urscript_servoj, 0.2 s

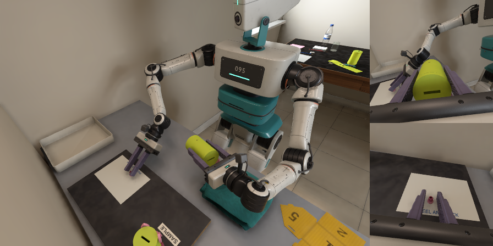R joints 78 37 -104 93 -163 52 91, 671 -173 47, 82 3 -57, 3 -100 0, 30. L joints 41 19 -13 73 -71 100 -70, 479 63 207, -25 -96 -14, -97 25 0, 69. Torso joints 323. Base. Camera 848 382 715, -54 -57 -62, -70 71 -5
servoj([1.3548, 0.6420, -1.8238, 1.6258, -2.8512, 0.9136, 1.5866]) # right
rq_move(195) # right
servoj([0.7130, 0.3271, -0.2297, 1.2784, -1.2347, 1.7472, -1.2296]) # left
rq_move(118) # left
set_torso([0.323])
set_base([0.000, 0.000, 0.0000])

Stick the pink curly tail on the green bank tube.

servoj([1.3548, 0.6425, -1.8241, 1.6262, -2.8495, 0.9147, 1.5860]) # right
rq_move(236) # right
servoj([0.7132, 0.3269, -0.2297, 1.2790, -1.2345, 1.7471, -1.2287]) # left
rq_move(126) # left
set_base([0.000, 0.000, 0.0001])
